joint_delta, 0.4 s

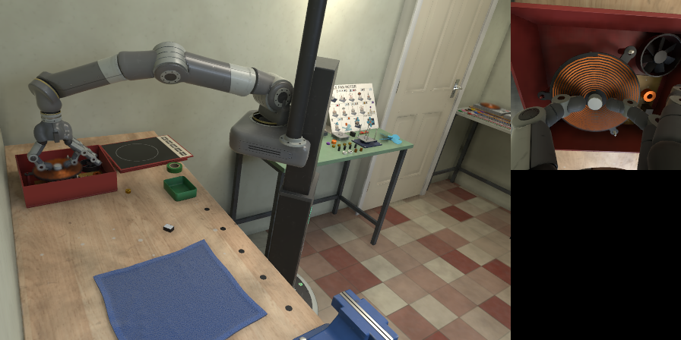R joints -46 71 -40 53 18 80 120, 698 362 947, 0 0 -100, -65 -76 0, 31, tips 0 -28 158, 30 125 157, 0 26 160, -30 125 157. Torso joints 862. Base. Camera -201 1317 1615, 19 -87 -46, -96 -27 12

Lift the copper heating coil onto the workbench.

R499499500502501498500488t500507500i500500500m500495500r500499501 B500500500
